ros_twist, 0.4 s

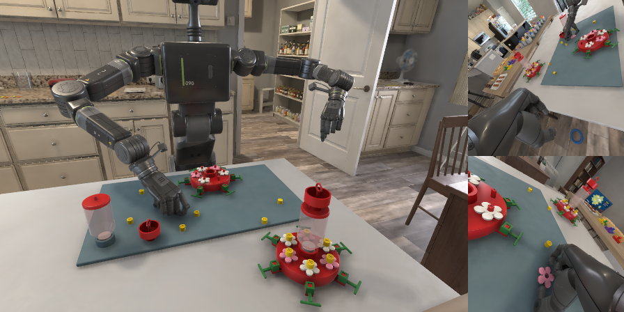R 519 -179 6, 0 0 -100, 69 72 0, 29, tips 17 17 107, 16 78 107, 6 44 74, -10 40 66, -21 39 60. L 412 413 165, 0 -1 -100, -70 71 -1, 16, tips 15 -25 125, 15 -69 125, 6 -43 74, -10 -41 65, -22 -39 60. Base. Camera 1160 -194 462, -87 29 -39, 31 95 2

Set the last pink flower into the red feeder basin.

right_twist: {linear: {x: -0.001, y: 0.000, z: 0.001}, angular: {x: 0.00, y: 0.00, z: 0.00}}
right_gripper: {position: 0.021}
right_thumb: {thumb_x: 0.000, thumb_y: 0.014, thumb_z: -0.003}
right_index: {index_x: -0.001, index_y: -0.013, index_z: -0.001}
right_middle: {middle_x: 0.000, middle_y: 0.000, middle_z: 0.000}
right_ring: {ring_x: 0.000, ring_y: 0.000, ring_z: 0.000}
right_little: {little_x: 0.000, little_y: 0.000, little_z: 0.000}
left_twist: {linear: {x: -0.002, y: 0.001, z: 0.000}, angular: {x: 0.00, y: 0.00, z: 0.00}}
left_gripper: {position: 0.016}
left_thumb: {thumb_x: 0.000, thumb_y: 0.000, thumb_z: 0.000}
left_index: {index_x: 0.000, index_y: 0.000, index_z: 0.000}
left_middle: {middle_x: 0.000, middle_y: 0.000, middle_z: 0.000}
left_ring: {ring_x: 0.000, ring_y: 0.000, ring_z: 0.000}
left_little: {little_x: 0.000, little_y: 0.000, little_z: 0.000}
cmd_vel: {linear: {x: 0.000, y: 0.000}, angular: {z: 0.000}}
